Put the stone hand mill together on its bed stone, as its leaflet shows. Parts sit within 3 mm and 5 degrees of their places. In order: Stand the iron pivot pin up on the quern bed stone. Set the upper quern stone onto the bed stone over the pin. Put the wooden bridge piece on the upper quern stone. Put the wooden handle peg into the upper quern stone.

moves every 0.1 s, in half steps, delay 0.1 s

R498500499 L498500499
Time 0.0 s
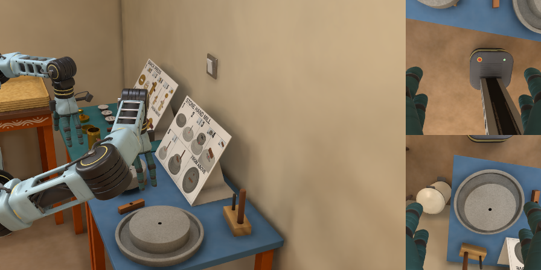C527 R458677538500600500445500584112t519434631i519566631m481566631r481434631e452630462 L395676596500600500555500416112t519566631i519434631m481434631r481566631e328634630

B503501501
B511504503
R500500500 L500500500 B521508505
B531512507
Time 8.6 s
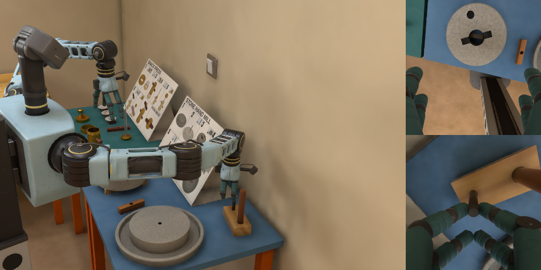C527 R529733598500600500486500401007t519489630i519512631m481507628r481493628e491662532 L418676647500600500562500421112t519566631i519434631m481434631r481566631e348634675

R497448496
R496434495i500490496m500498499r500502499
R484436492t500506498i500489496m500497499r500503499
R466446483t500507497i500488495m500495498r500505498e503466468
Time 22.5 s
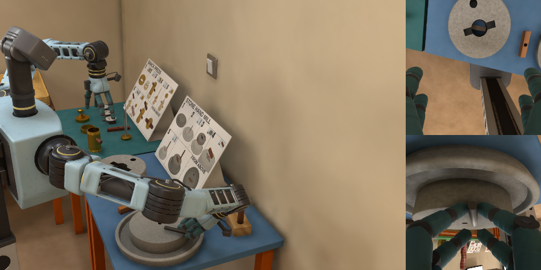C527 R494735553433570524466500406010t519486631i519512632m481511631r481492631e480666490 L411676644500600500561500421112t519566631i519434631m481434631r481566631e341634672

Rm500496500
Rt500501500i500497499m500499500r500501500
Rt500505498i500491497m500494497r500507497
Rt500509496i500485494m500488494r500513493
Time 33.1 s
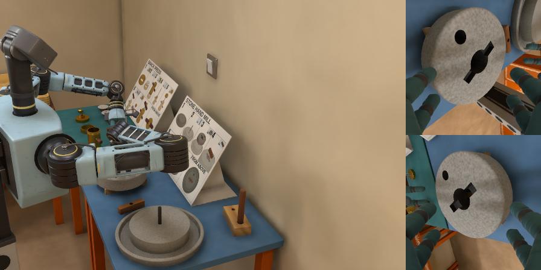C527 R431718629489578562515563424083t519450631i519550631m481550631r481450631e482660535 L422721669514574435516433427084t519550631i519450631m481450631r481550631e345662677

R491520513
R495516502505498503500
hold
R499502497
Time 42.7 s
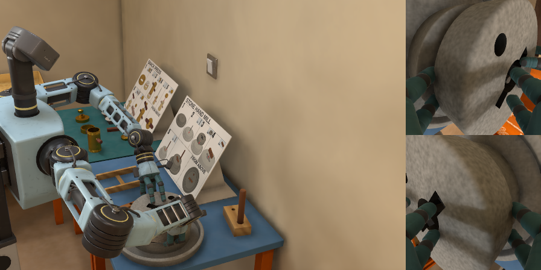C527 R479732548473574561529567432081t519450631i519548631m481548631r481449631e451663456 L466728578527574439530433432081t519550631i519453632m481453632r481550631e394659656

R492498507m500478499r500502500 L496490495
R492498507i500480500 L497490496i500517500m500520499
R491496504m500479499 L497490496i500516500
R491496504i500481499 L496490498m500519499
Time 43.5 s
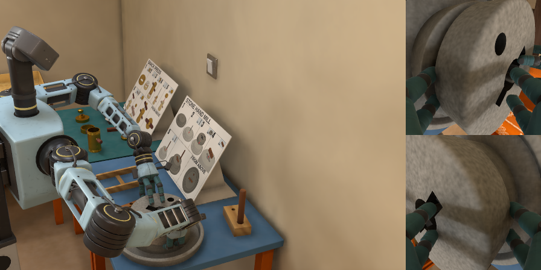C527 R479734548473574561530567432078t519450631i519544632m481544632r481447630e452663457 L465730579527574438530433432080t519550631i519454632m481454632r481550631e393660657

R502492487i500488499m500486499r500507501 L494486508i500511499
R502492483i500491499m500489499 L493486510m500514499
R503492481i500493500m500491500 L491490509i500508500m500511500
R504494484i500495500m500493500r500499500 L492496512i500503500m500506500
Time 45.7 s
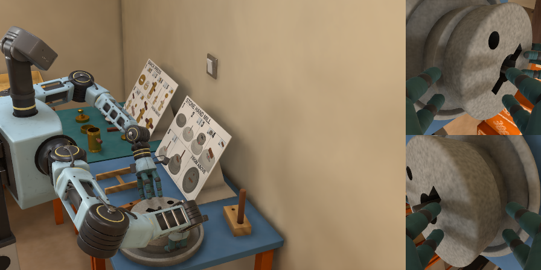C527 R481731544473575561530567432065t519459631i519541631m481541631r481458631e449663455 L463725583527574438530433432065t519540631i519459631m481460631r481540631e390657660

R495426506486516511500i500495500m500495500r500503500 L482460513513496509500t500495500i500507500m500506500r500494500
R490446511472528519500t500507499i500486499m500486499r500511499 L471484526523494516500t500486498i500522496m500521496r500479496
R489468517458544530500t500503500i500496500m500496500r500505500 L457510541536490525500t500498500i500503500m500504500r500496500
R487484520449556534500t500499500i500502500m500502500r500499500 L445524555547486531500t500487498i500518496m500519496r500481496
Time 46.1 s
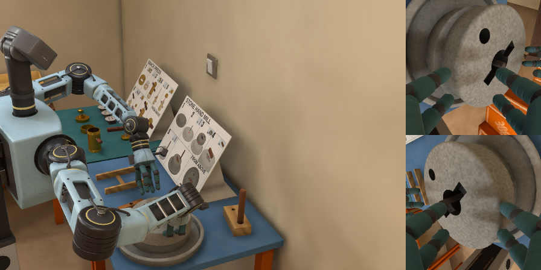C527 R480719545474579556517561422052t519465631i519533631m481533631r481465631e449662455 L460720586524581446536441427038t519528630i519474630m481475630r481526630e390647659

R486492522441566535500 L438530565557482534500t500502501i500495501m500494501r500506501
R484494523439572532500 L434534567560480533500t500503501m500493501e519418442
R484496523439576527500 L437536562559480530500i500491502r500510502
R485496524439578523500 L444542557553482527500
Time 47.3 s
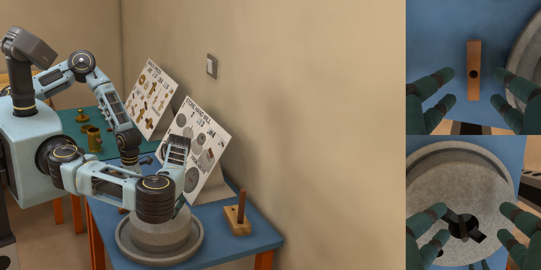C527 R474718555480597490406478475059t519462631i519538631m481538631r481462631e479658487 L442740605500600500560501420043t519530631i519471631m481471631r481529631e398634642

R486498522448576478500
R485498520454568476500
R487500516462554478500
R489504512471542483500
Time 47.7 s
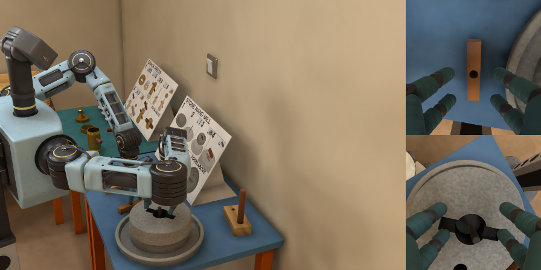C527 R472718558482593468403490524059t519462631i519538631m481538631r481462631e484657501 L442740605500600500560501420043t519530631i519471631m481471631r481529631e398634642

R492512507481526488500
R494518504490514493500
R497514501
R497508501e501498503
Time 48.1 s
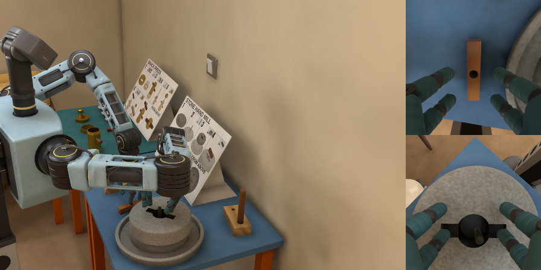C527 R471720559483590461408500539059t519462631i519538631m481538631r481462631e484658506 L442739605500600500560501420043t519530631i519471631m481471631r481529631e398634642

Re500494504
hold
hold
hold
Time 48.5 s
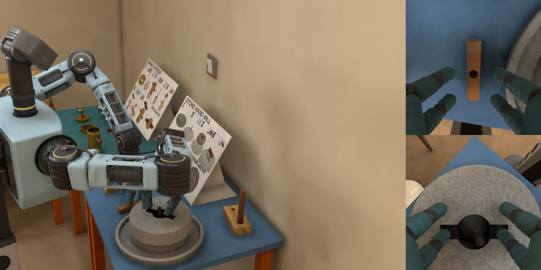C527 R471721559483590461408500540059t519462631i519538631m481538631r481462631e484657506 L442740605500600500560501420043t519530631i519471631m481471631r481529631e398634642

R497506501t500494500i500506500m500506500r500494500
R497516501502502501500t500493500i500507500m500507500r500493500
R497524501
R497526501i500504500
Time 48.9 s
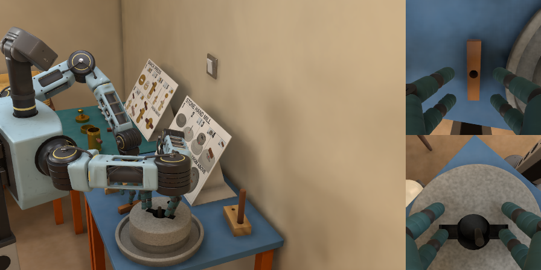C527 R471722559483590461408500540069t519457631i519542631m481542631r481457631e484658506 L442739605500600500560501420043t519530631i519471631m481471631r481529631e398634642

R497524501501500498500m500502500
R497518501501500498500
R497512501501506498500r500498500
R497506501500516500500m500504500r500497500
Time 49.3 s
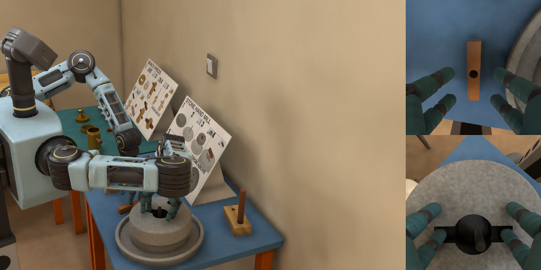C527 R471726560483591462408500540073t519456631i519545631m481542631r481458631e485659506 L442739605500600500560500420043t519530631i519471631m481471631r481529631e398634642

R494504504500530500500r500496499
R491502509500546500500m500506500r500495499
R490502515500566500500r500494499
R489502521498582499500m500508500
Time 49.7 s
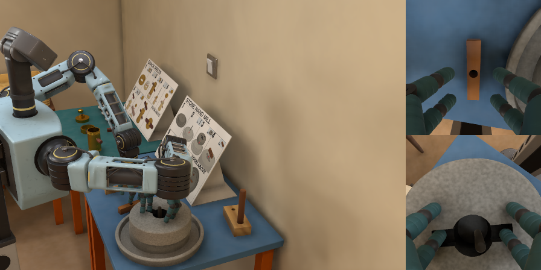C527 R470727560476591466416499554073t519455631i519545631m481540631r481457631e484660504 L442739605500600500560501420043t519530631i519471631m481471631r481529631e398635642

R492502520496586498500m500510499r500495500
R494502517496582498500m500511499
R496502512498572499500m500512499
R496502507497562501500m500512499r500494501
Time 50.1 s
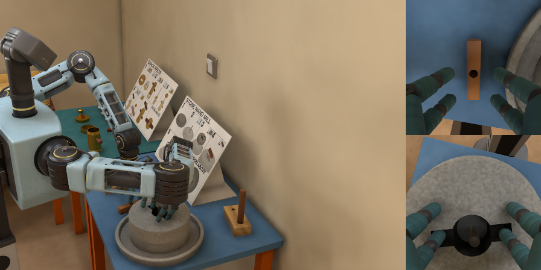C527 R468727564465591478446499584073t519455631i519545631m481541631r481457630e483661500 L442739605500600500560500420043t519530631i519471631m481471631r481529631e398635642

R495502504497548501500m500513499r500493501
R496502503497538501500m500513498
Rm500514498r500492501
R499504502497520501500r500491501
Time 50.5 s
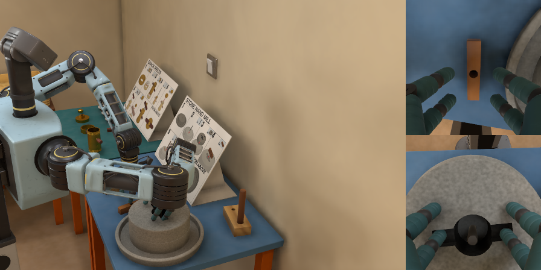C527 R468726564461591486464499593073t519455631i519545631m481542632r481458631e483661497 L442739605500600500560500420043t519530631i519471631m481471631r481529631e398635642

Rm500514498r500490500
Rm500515497r500489500
Rr500488499
R498504499499508502500t500505500i500494500m500502499r500501500
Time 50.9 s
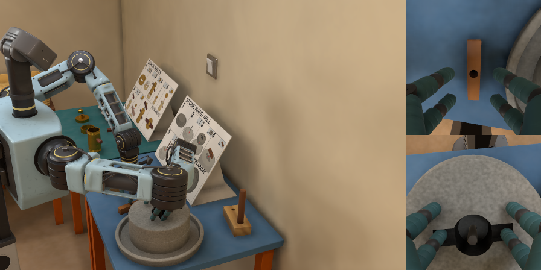C527 R468726565461591487467499594073t519455631i519545631m481542632r481458632e483661497 L442739605500600500560500420043t519530631i519471631m481471631r481529631e398635642

R498500499499496502500t500511500i500488500m500491500r500510500
R499496497499486502500t500511500i500488500m500489500r500511500e503492511
R501484498500486500500t500512500i500488500m500488500r500511500
R498468499t500505500i500495500m500490500r500505500
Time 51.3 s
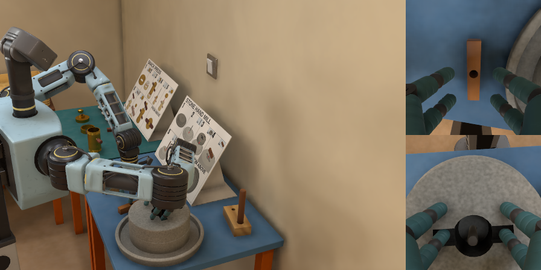C527 R468726564461591484461500592053t519466631i519535631m481536631r481466632e483660498 L442739605500600500560501420043t519530631i519471631m481471631r481529631e398634642

R496448500t500505500i500495500m500495500r500504500
R500434500t500503499i500496499m500496499r500505499
R518440505499500497500t500509498i500487497m500489497r500514497
R542454510501500494500t500501500i500498500m500499500r500501500
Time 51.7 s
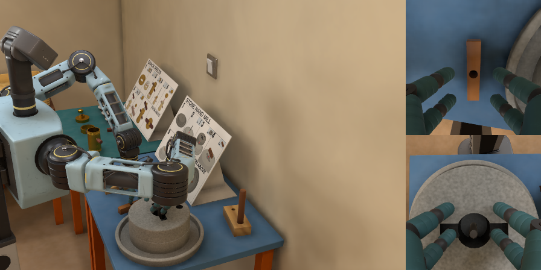C527 R468719564462591484460499592042t519471631i519530631m481529631r481471631e483658498 L442739605500600500560501420043t519530631i519471631m481471631r481529631e398634642

R576470519504502488500i500501501
R604478524506502483500t500496501
R626484526507504479500
R636484529507504477500
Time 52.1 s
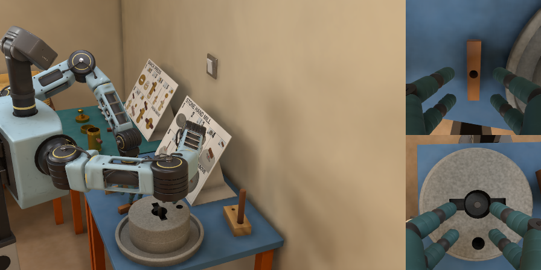C527 R483712567468594486461500592038t519472631i519527631m481528631r481473631e483655501 L442739605500600500560501420043t519530631i519471631m481471631r481529631e398634642

R642484530508504475500
R644484531509504473500
R644486531509504473500e503486560
R642486530509504473500
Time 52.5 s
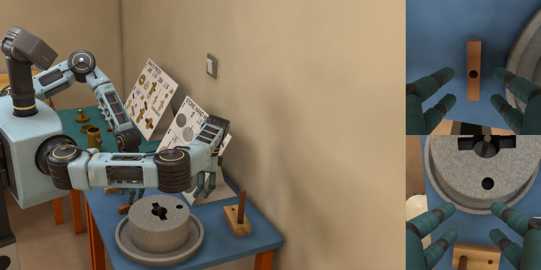C527 R508710573480598492463500593039t519472631i519527631m481528631r481472631e485654510 L442739605500600500560501420043t519530631i519471631m481471631r481529631e398634642

R637484527509504473500
R628484527508504475500
R609486524507502477500
R588490521506502480500
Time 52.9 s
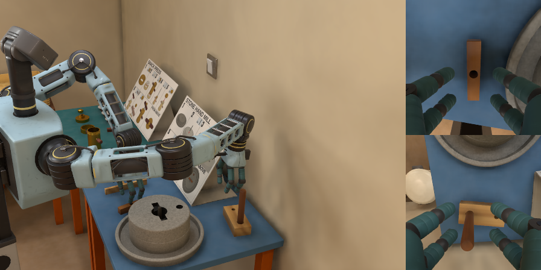C527 R532708578492600497465500594039t519472631i519527631m481528631r481472631e484653525 L442739605500600500560501420043t519530631i519471631m481471631r481529631e398634642

R561492513504502484500
R538496508
R521498504502500492500
hold
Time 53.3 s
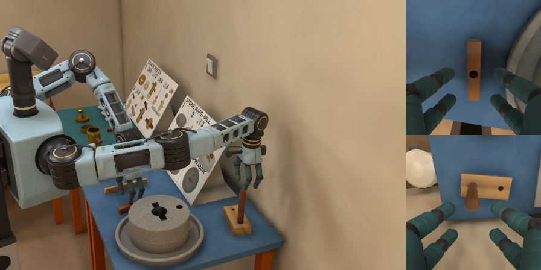C527 R543706580499600500466500594039t519472631i519527631m481528631r481472631e482654535 L442739605500600500560501420043t519530631i519471631m481471631r481529631e398634642

R500498500
hold
hold
hold
hold
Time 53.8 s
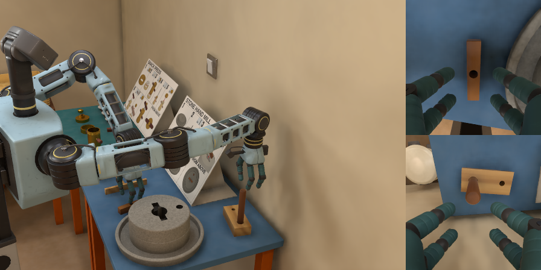C527 R544706581500600500466500594039t519472631i519527631m481528631r481472631e482654535 L442739605500600500560501420043t519530631i519471631m481471631r481529631e398634642

R492498498
hold
hold
hold
hold
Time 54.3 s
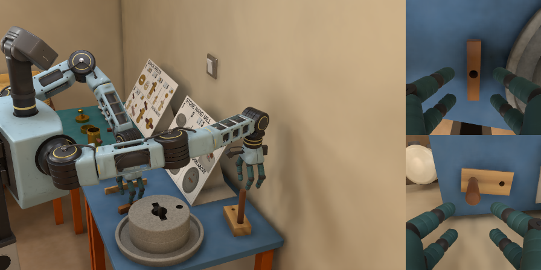C527 R544706581500600500466500594039t519472631i519527631m481528631r481472631e482654534 L442739605500600500560501420043t519530631i519471631m481471631r481529631e398634642

R494510499t500505500i500495500m500495500r500506500 L497508501t500495500i500505500m500504500r500495500
R494524499 L497520501
R495542497t500505500i500495500m500495500 L497538501498500499500t500495500i500505500m500504500r500495500
R495554497t500505500i500494500m500495500r500506500 L498548499t500494500i500505500m500504500r500495500
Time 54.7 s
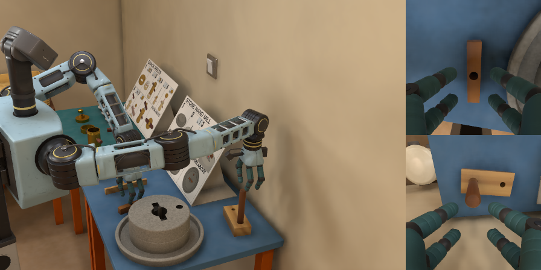C527 R544710580500600500466500594030t519477631i519523631m481524631r481477631e483655533 L442743605500600500560500420034t519525631i519475631m481474631r481525631e399636642

R494550499t500505500i500495500m500495500r500506500 L498544499t500495500i500505500m500504500r500495500
R494536499500502500500t500505500i500494500m500495500r500506500 L497532501t500495500i500505500m500504500r500495500
Rt500505500i500494500m500495500r500506500 L496516500t500494500i500505500m500504500r500495500
Rt500505500i500495500m500495500r500506500 Lt500495500i500505500m500504500r500495500
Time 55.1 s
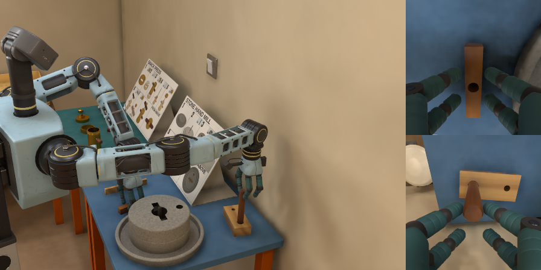C527 R544718580500600500467500594020t519482631i519518631m481518631r481484631e483658532 L442749605500600500560500420022t519519631i519480631m481478631r481520631e401640641

Rt500500499i500499500m500495500r500506500 Lt500494500i500505500m500504500r500495500
Rt500499500i500500499m500495500r500506500 Lt500494500i500505500m500504500r500495500
Rm500495500r500506500 Lt500500499i500500499m500504501r500495500
Rm500495500r500506500 Li500500499m500501500r500499500
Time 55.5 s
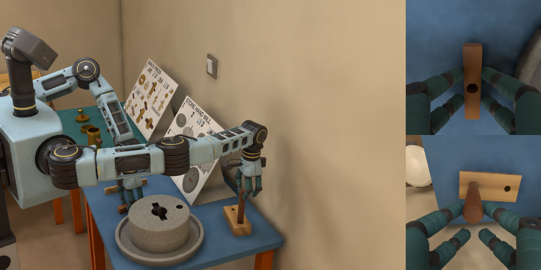C527 R543718580500600500467500594021t519481631i519518631m481513631r481490631e483658532 L442749605500600500560500420017t519515632i519482632m481482631r481516632e401640641

Rm500495500r500506500 Lt500494498i500508497m500505498r500494498
R496498500m500495500 Lt500489497i500515495m500511495r500488495
Rm500495500 Lt500487495i500519493m500516493r500483492
Rt500503499i500497499m500497499r500504498 Lt500488495r500484493
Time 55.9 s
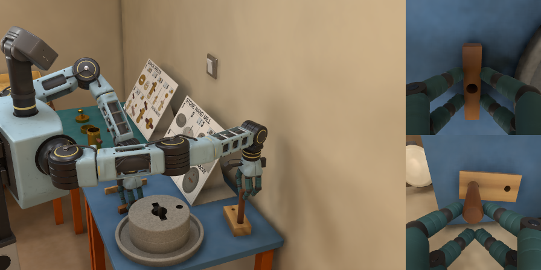C527 R543718580500600500467500594021t519481632i519518631m481508632r481494632e483658533 L442749605500600500560500420015t519514631i519483631m481483630r481514631e401640641

Rt500508498i500491497m500491496r500510495 Lm500515494
Rt500511496i500485494m500486492r500516491 Lt500489496
Rt500511496i500483494m500484492r500517491
Ri500483493m500484492
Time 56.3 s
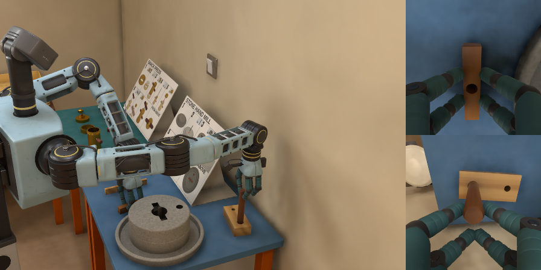C527 R543718580500600500467500594017t519484631i519517631m481507631r481496631e483658533 L442749605500600500560500420014t519513631i519483631m481483630r481514631e401640641

hold
R496496498 L498496499
R496484500 L498486499
R496468500 L497468501
R494444499 L497436501500498500500
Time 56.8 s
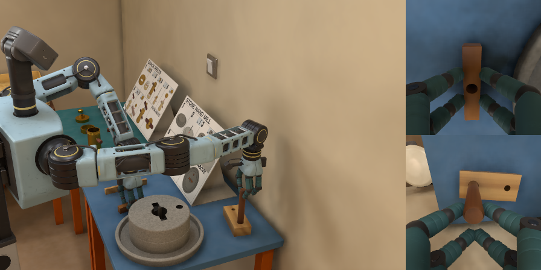C527 R544716580500600500467500594016t519484631i519517631m481507631r481496631e483658533 L443747605500600500560500420014t519513631i519483631m481483630r481514631e401639642

R488424501 L499408497500494500500
R470414510 L508392493500480500500
R449410521 L516392486500464500500
R425410531 L528412476500444500500e493458474
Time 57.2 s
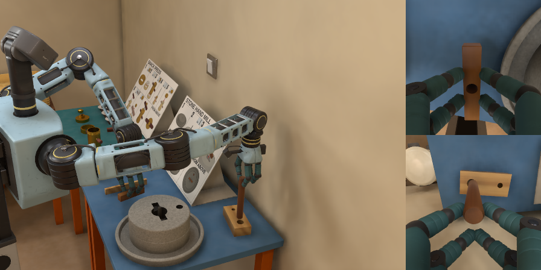C527 R540702582500600500467500594016t519484631i519517631m481507631r481496631e483651530 L444730604501600500568499427014t519513631i519483631m481483630r481514631e396630643

R411410537 L538436470500428500500
R412420536 L542456466499416502500
R424432530 L545466465499412502500
R444452525 L545470465500412500500
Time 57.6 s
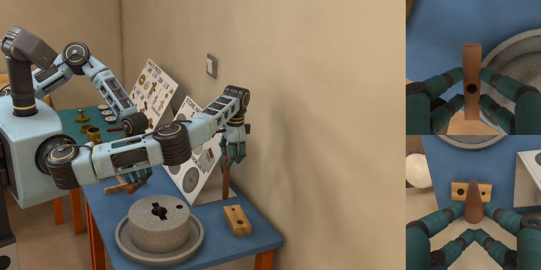C527 R526688588501600500467500594016t519484631i519517631m481507631r481496631e483644525 L451721599500600500594500465014t519513631i519483631m481483630r481514631e397626635

R462468517 L545470465501412498500
R478482509499498502500 L543472464501412498500e523518469
L543472464500414500500e524534483
L539474468500420500500e524538488
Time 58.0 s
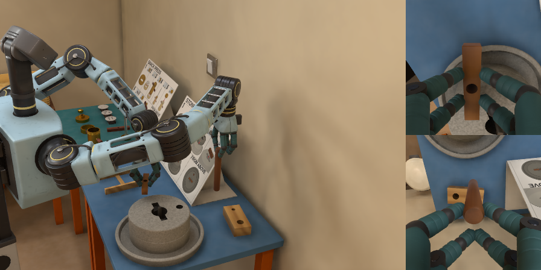C527 R522684590500600500467500594016t519484631i519517631m481507631r481496631e482643525 L459716592499600500598500518014t519513631i519483631m481483630r481514631e401627629

L536476474500426500500e522532484
L527484478501440498500e518528487
L521492481501454498500
L510504489501472498500
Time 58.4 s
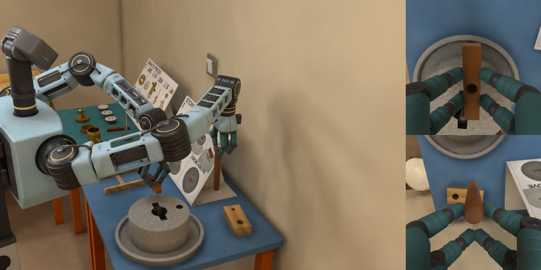C527 R522684590500600500466500594016t519484631i519517631m481507631r481496631e482643526 L465713588499600501584500554014t519513631i519483631m481483630r481514631e404632626

L505512494498486499500e510520498
L501512498498494499500e506518505
hold
hold
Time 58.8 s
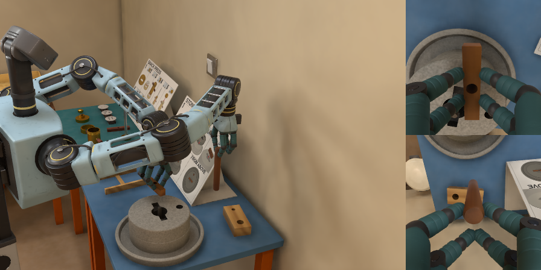C527 R522684590500600500466500594016t519484631i519517631m481507631r481496631e482643526 L467715587499600500581501559014t519513631i519483631m481483630r481514631e406634626

hold
hold
hold
B500500495
B500500481
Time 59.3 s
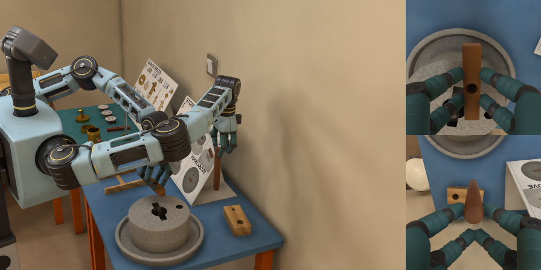C527 R522684589500600500467500594016t519484631i519517631m481507631r481496631e482643525 L467715587499600500581500559014t519513631i519483631m481483630r481514631e406634626

B500500463
B500500450
B500500445
B500500449
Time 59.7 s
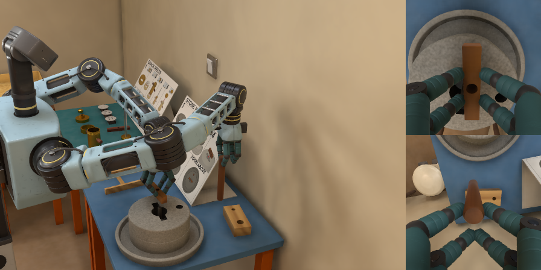C527 R526684568500600500480500598016t519484631i519517631m481507631r481496631e478643510 L471715573499600500588500548014t519513631i519483631m481483630r481514631e416634620

B500500462
B500500481
hold
hold
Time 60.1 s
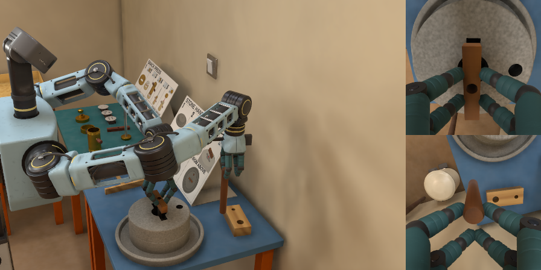C527 R526684557500600500487500599016t519484631i519517631m481507631r481496631e474643502 L472715566499600500591500541014t519513631i519483631m481483630r481514631e420634617

hold
Lt500490496m500516493
hold
hold
